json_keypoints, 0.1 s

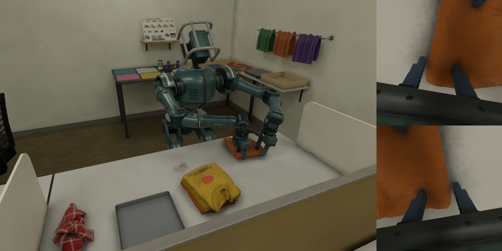R 501 26 26, -10 18 -98, 97 -19 -14, 48. L 523 135 26, -17 -14 -97, -97 18 15, 48. Base. Camera 1271 -657 706, -80 39 -46, 44 90 0
{"right": {"points": [513.0, 4.5, 143.6, 467.4, 32.6, 30.9, 534.1, 19.9, 21.6]}, "left": {"points": [543.2, 152.2, 142.6, 489.4, 141.0, 30.6, 555.8, 128.9, 20.7]}, "base": [0.0, 0.0, 0.000]}

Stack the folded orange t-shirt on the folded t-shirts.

{"right": {"points": [513.0, 4.5, 141.6, 467.4, 32.6, 28.9, 534.1, 19.9, 19.6]}, "left": {"points": [543.2, 152.2, 141.1, 489.4, 141.0, 29.1, 555.8, 128.9, 19.2]}, "base": [0.1, 0.0, 0.000]}
